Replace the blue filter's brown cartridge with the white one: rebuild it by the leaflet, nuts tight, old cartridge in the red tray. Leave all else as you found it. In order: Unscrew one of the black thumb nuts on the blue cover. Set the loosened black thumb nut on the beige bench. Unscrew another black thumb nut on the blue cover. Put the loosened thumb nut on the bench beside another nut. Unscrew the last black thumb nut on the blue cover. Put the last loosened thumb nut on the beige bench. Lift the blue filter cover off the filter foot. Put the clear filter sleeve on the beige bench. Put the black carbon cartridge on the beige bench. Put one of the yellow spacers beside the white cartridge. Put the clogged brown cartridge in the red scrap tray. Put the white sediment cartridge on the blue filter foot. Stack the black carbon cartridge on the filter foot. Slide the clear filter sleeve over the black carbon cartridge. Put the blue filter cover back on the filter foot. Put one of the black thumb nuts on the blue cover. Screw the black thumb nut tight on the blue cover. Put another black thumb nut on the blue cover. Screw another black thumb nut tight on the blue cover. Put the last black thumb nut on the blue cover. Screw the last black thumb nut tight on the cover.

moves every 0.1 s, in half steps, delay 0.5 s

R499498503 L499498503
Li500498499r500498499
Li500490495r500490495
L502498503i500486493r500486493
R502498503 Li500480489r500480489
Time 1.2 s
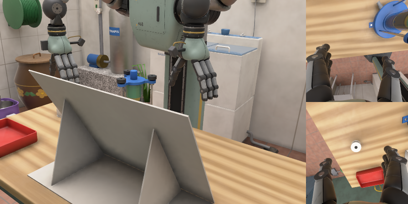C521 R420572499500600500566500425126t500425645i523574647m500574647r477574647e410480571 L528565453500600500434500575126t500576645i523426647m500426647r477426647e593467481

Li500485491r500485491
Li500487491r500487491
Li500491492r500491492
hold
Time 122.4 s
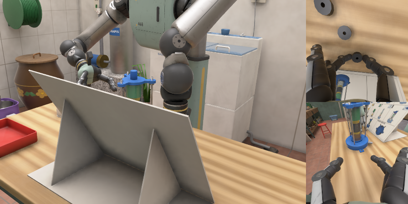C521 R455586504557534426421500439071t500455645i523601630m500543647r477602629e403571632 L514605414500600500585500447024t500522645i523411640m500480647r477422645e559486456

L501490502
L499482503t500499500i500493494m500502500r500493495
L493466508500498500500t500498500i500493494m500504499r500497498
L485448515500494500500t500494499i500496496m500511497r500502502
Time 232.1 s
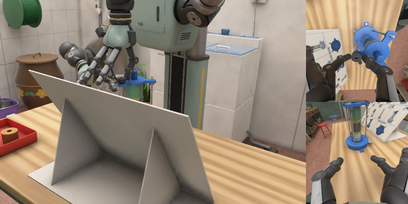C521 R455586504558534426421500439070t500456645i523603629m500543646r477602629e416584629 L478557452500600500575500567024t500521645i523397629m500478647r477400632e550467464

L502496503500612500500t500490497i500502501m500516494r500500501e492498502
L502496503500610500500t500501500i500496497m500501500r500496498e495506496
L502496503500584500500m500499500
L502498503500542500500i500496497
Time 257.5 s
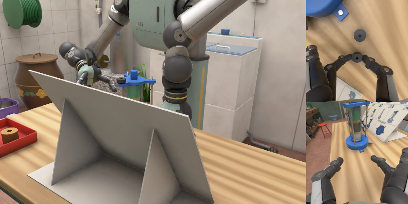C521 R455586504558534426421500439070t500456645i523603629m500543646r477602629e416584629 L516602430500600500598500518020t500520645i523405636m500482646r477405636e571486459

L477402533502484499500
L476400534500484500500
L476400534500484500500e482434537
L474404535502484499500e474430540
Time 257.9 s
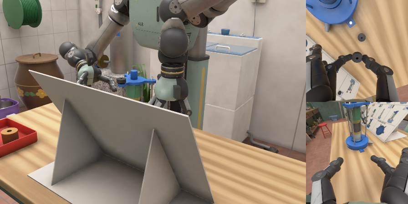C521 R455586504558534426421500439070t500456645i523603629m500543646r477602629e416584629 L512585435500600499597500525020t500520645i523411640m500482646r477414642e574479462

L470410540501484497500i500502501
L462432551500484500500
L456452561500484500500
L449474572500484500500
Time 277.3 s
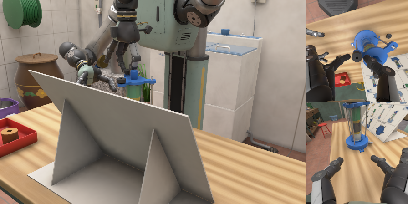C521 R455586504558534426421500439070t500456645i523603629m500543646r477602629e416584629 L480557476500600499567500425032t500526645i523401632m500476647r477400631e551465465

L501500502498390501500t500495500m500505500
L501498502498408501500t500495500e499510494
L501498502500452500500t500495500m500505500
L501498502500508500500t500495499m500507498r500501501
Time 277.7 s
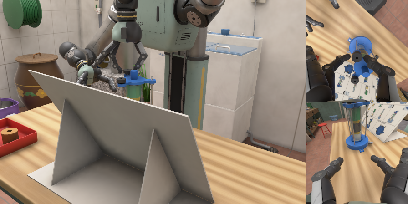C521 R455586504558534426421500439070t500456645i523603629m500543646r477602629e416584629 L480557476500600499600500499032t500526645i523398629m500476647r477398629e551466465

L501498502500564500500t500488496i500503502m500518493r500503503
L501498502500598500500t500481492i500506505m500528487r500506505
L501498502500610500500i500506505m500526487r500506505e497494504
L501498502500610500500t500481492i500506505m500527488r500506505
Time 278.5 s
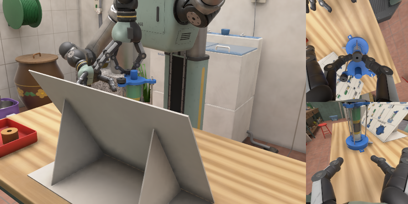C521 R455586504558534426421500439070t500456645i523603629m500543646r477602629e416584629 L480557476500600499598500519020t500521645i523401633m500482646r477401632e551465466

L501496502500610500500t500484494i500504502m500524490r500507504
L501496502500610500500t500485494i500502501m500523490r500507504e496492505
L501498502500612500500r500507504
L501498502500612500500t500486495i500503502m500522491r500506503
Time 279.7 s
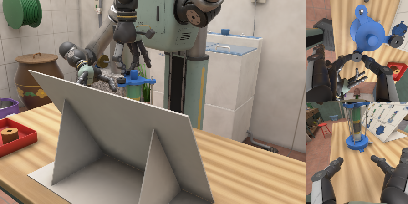C521 R455586504558534426421500439070t500456645i523603629m500543646r477602629e416584629 L480558476500600500434500425020t500520645i523416643m500482646r477422645e551459470

Lm500500499
Lt500504500m500497500
Lt500505500m500496500
L501498502500498500500t500503500
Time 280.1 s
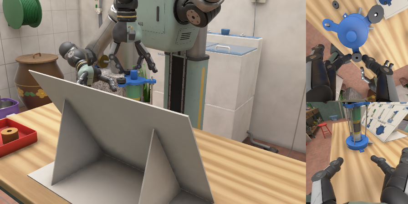C521 R455586504558534426421500439070t500456645i523603629m500543646r477602629e416584629 L480557476500600500401500487024t500521645i523416642m500479647r477421645e551459470

L501498502500464500500i500493495r500490494e497508495
L502498503498418501500i500488491r500486492
L501498502498394501500i500488491r500485491
L501498502499390498500i500489492r500486490e494514490
L501498502500390500500i500492494r500489492
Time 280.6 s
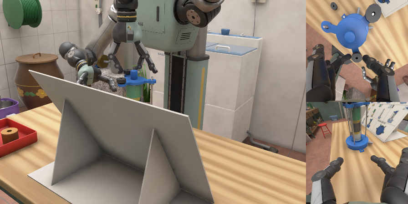C521 R455586504558534426421500439070t500456645i523603629m500543646r477602629e416584629 L480558476500600500401500488029t500524645i523415642m500477647r477421645e551459470

L501500502498390501500
L501498502498390501500i500498498r500496496
L502498503500388500500e495512491
L502498503500388500500r500499499
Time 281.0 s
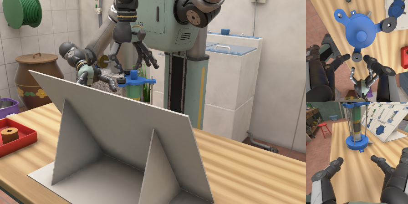C521 R455586504558534426421500439070t500456645i523603629m500543646r477602629e416584629 L480557476500600500418500442032t500526645i523406636m500475647r477409638e551461469

L501500502500390500500i500497498
L499498503498390501500e495512491
L501498502498390501500i500498498
L503498501500388500500
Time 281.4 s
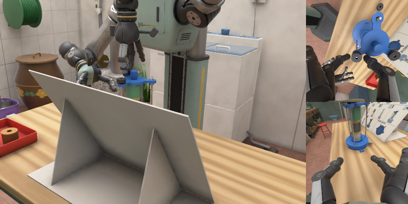C521 R455586504558534426421500439070t500456645i523603629m500543646r477602629e416584629 L480557476500600499487499401032t500526645i523398630m500475647r477399630e551463467

L501498502500390500500
L499498503500390500500e495494503
L501498502498390501500m500502500
L502498503498390501500t500496501m500505500
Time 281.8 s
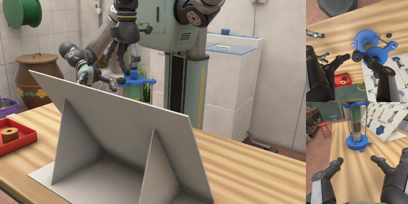C521 R455586504558534426421500439070t500456645i523603629m500543646r477602629e416584629 L480557476500600500565500424032t500526645i523398630m500475647r477397629e551465465

L502498503500390500500t500496500m500505500
L501498502500426500500t500495500m500505500
Lt500497500m500502500
L501500502500532500500t500493498i500502502m500511496r500502502
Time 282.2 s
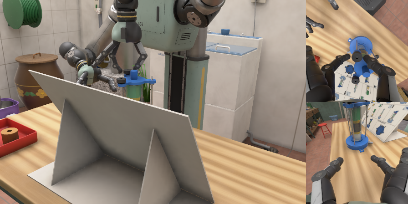C521 R455586504558534426421500439070t500456645i523603629m500543646r477602629e416584629 L480558476500600500600500496032t500526645i523397629m500475647r477398629e551466465

L501500502500580500500t500486495i500506505m500522491r500506505e497498502
L499498503500606500500t500480491m500531484
L502498503500612500500i500506505m500529486r500506505
L502498503500610500500t500480492i500506505m500529486r500506505e496492505
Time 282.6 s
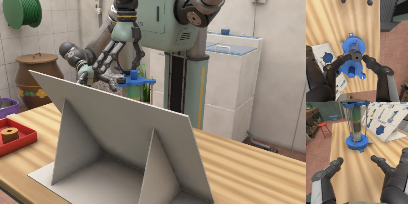C521 R455586504558534426421500439070t500456645i523603629m500543646r477602629e416584629 L480557476500600500577500563026t500523645i523398629m500479647r477398629e551466465

L502496503502610499500i500506505r500507505
L501496502502612499500i500507505r500507505
L501498502500612500500r500506504e495492507
L502496503500610500500r500506504
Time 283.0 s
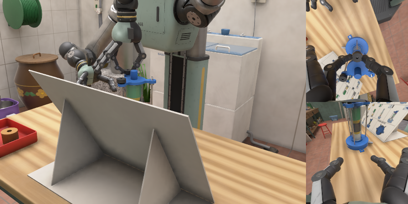C521 R455586504558534426421500439070t500456645i523603629m500543646r477602629e416584629 L480558476500600500598500521020t500521644i523402633m500482646r477402633e551465466

L501496502500612500500t500481492i500503502
L501498502500612500500e495490507
L501496502500610500500t500482493m500528487r500501500
L503496501500610500500
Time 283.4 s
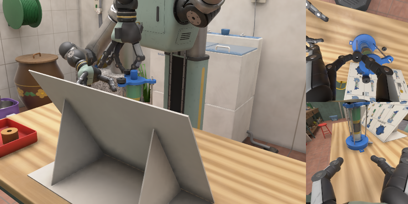C521 R455586504558534426421500439070t500456645i523603629m500543646r477602629e416584629 L480558476500600500581500442020t500520644i523408638m500482646r477409639e551463467

L501498502500610500500e496498500
L501498502500612500500t500483493m500527487r500503501e496512489
L503498501500610500500t500485494m500523490
L503498501500610500500t500494498m500510497r500501501e496496505
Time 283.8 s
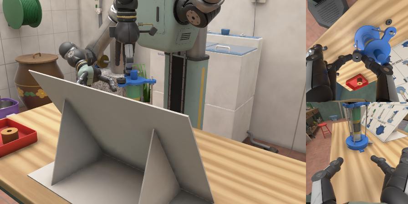C521 R455586504558534426421500439070t500456645i523603629m500543646r477602629e416584629 L480558476500600500512500401020t500520644i523412641m500482646r477415642e551461469

L501498502500608500500t500501500m500500501r500498499
L501498502500574500500m500499500
Lt500501500
L503498501500468500500t500501500m500500499
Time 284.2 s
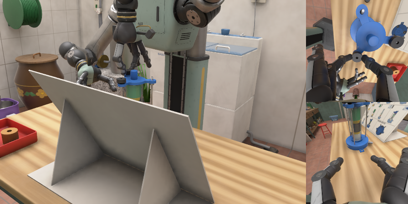C521 R455586504558534426421500439070t500456645i523603629m500543646r477602629e416584629 L480558476500600500435500424020t500520644i523413641m500482646r477416642e551461469

L501498502500418500500t500502500m500499500e497512490
L501498502498394501500t500504500m500497500
L501498502497390499500m500497499
L501498502499390498500e495512491
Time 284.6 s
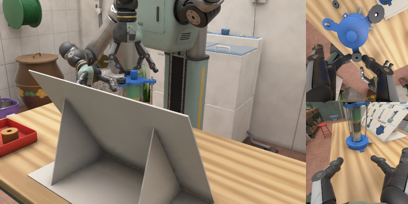C521 R455586504558534426421500439070t500456645i523603629m500543646r477602629e416584629 L480558476500600500401500486023t500521645i523413641m500480647r477416642e551459470

L501500502500388500500t500501500i500492495m500499500r500491495
L501500502498390501500m500499501r500487492
L501498502498388501500i500492494r500488491
L502498503498388501500i500492494e497512490
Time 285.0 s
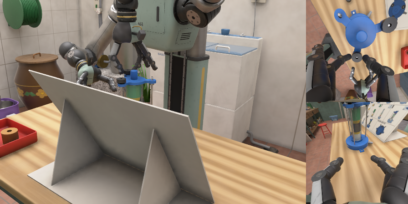C521 R455586504558534426421500439070t500456645i523603629m500543646r477602629e416584629 L480558476500600500418500442027t500523645i523413641m500478647r477416642e551461469

L502498503500390500500t500501500i500492493r500496497
L501498502500390500500i500493494r500496497
L499498503498390501500e496512493
L499498503498388501500i500497498r500496497
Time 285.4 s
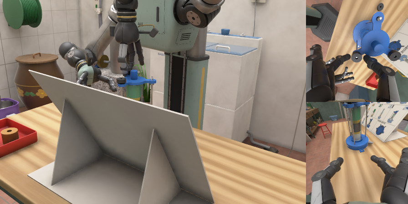C521 R455586504558534426421500439070t500456645i523603629m500543646r477602629e416584629 L480558476500600500487500401031t500525645i523409638m500476646r477408638e551463467

L501500502500388500500i500496496r500496496
L501498502500388500500i500497497
L502498503498390501500m500502500e497494502
L501498502498390501500t500496500m500505500
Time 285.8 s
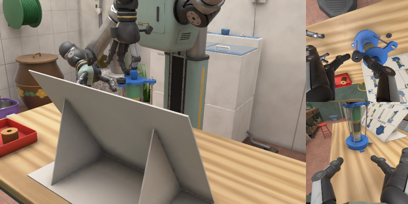C521 R455586504558534426421500439070t500456645i523603629m500543646r477602629e416584629 L480558476500600500564500424032t500526645i523401633m500476647r477403634e551465466

L501498502498392501500m500506500r500496496
L501498502500426500500t500496500m500505500
L501498502500472500500t500496500m500504500
L501498502500532500500t500496500m500501499
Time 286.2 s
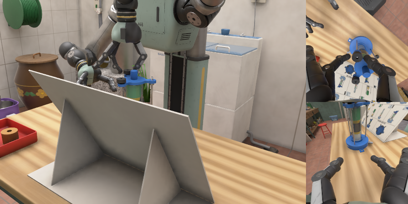C521 R455586504558534426421500439070t500456645i523603629m500543646r477602629e416584629 L480558476500600500600500496033t500526645i523398630m500476647r477401633e551467465

L502498503500582500500t500494498i500502501m500511496r500496497
L502498503500606500500t500487495i500506505m500522490r500499499e498494505
L501498502502612499500t500481492i500506505m500531485r500503502
L501498502502610499500t500482493i500506505m500529486r500507505
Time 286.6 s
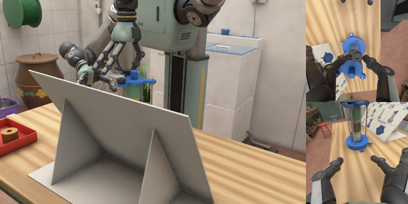C521 R455586504558534426421500439070t500456645i523603629m500543646r477602629e416584629 L480558476500600500577500564025t500523645i523398629m500480647r477402633e551466465

L501498502500610500500t500482493i500506505m500530486r500506505
L503498501500612500500i500507505m500528487r500507505e497494504
L503498501500612500500i500507504r500507504
L503498501502610499500t500483493i500507504m500528487r500506504
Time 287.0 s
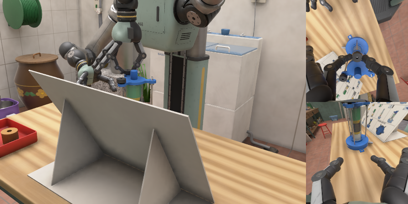C521 R455586504558534426421500439070t500456645i523603629m500543646r477602629e416584629 L480558476500600499598500521021t500521644i523400631m500482646r477400632e551465466

L501498502502610499500i500507504m500527487r500506504
L501498502500610500500t500484494i500507504m500527488r500507504e496492505
L501498502500612500500i500507504m500526488r500504502
L501498502500612500500t500485494i500507503e497498502
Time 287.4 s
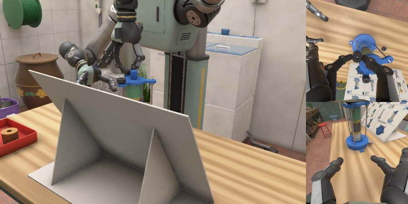C521 R455586504558534426421500439070t500456645i523603629m500543646r477602629e416584629 L480558476500600499581499442020t500520644i523407637m500483646r477407637e551463467

L501498502500612500500m500526489r500502501e499510494
L500498500500612500500
L500498500500610500500t500487495i500501501m500522491e495496503
L501498502500610500500t500495499i500499500m500510497r500500499
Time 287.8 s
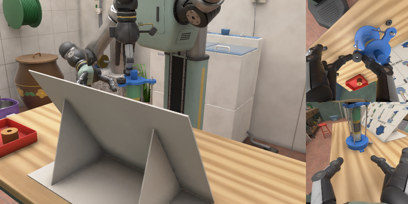C521 R455586504558534426421500439070t500456645i523603629m500543646r477602629e416584629 L480558476500600500512500401020t500520644i523415641m500482646r477415642e551461469

L501498502500608500500t500501500m500501500r500498499e497504495
L501498502500574500500m500500499e498514488
L501498502500530500500t500501500m500500499
L501498502m500500499
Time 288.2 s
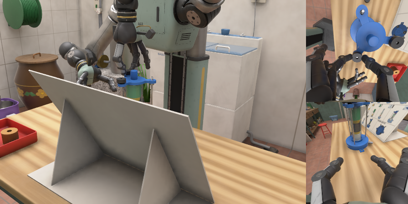C521 R455586504558534426421500439070t500456645i523603629m500543646r477602629e416584629 L480558476500600500435500424020t500520644i523422645m500482646r477418644e551461469

Lt500502500m500499500
Lt500504500m500497500
hold
Lt500502500i500498499r500499499
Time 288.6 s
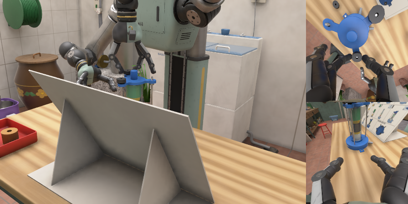C521 R455586504558534426421500439070t500456645i523603629m500543646r477602629e416584629 L480558476500600500401500486023t500522645i523421645m500480647r477417643e551461468

L501498502500486500500i500487493m500498500r500490494
L501498502500446500500i500484491r500487492
L501500502500408500500i500484490r500487491
L501500502498392501500t500501500i500487491r500491493e497514490
L501498502498388501500i500491493
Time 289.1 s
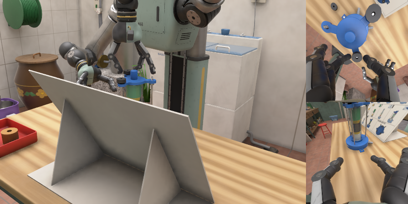C521 R455586504558534426421500439070t500456645i523603629m500543646r477602629e416584629 L480558476500600499401500488030t500525645i523421645m500477647r477417643e551461468

L502498503500388500500
L502498503500388500500r500496497e495512491
L501498502500390500500i500499499r500496497
L501498502498390501500i500499499r500496496
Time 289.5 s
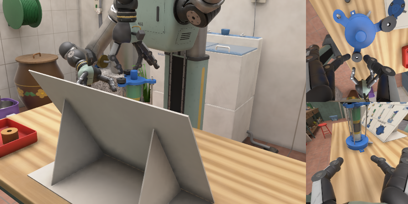C521 R455586504558534426421500439070t500456645i523603629m500543646r477602629e416584629 L480558476500600500417500444032t500525645i523405636m500476647r477404635e551462468

L501500502497388499500r500497497e494510494
L501500502500390500500r500496497
L499498503500390500500
L501498502498390501500e497490506
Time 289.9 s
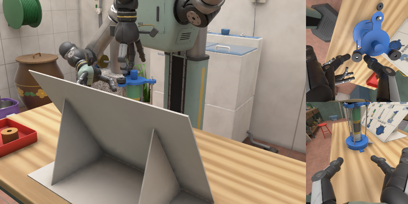C521 R455586504558534426421500439070t500456645i523603629m500543646r477602629e416584629 L480558476500600500485500401032t500526645i523398630m500476647r477401633e551465466

L502498503498388501500r500499499
L502498503500390500500
L501498502500388500500
L501498502498390501500t500498500m500502500e498512492
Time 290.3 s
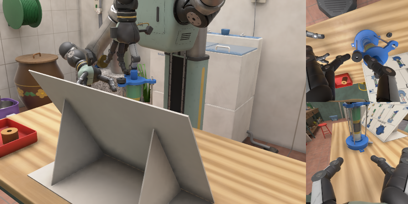C521 R455586504558534426421500439070t500456645i523603629m500543646r477602629e416584629 L480558476500600500563500422033t500526645i523398629m500476647r477399631e551467465

L501498502498388501500t500495500m500505500
L501500502500404500500
L499498503500446500500t500496500m500505500
L501498502498482501500t500498500m500501500
